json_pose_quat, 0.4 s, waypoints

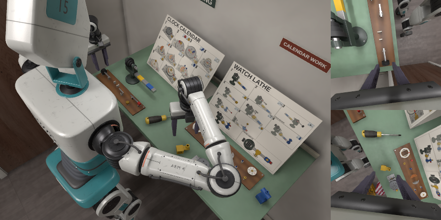R 334 -270 160, 0 0 -100, 78 -62 0, 78. L 380 367 72, 1 0 -100, -99 10 -1, 46. Base. Camera -119 -585 1003, 44 42 -79, 70 -72 1
{"right": {"position": [0.334, -0.270, 0.160], "rotation": [0.000, 0.900, 0.435, -0.001], "gripper": 0.078}, "left": {"position": [0.380, 0.367, 0.072], "rotation": [0.002, -0.670, 0.742, -0.003], "gripper": 0.046}, "base": [0.000, 0.000, 0.000]}

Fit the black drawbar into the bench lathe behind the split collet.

{"left": {"position": [0.381, 0.366, 0.032], "rotation": [0.001, -0.670, 0.742, -0.001]}}
